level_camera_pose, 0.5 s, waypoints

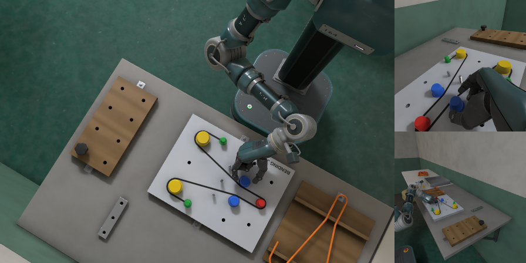R 136 1137 74, -12 73 -67, -98 0 17, 24, tips 15 20 124, 15 74 126, 6 43 74, -10 40 65, -21 39 59. Base. Camera 1184, 0 98 18, 100 0 0
R534784268488573433402500517024t500500500i500500500m500500500r500500500l500500500 B500500500

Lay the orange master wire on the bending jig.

R535772272488573433402499517024r500500501
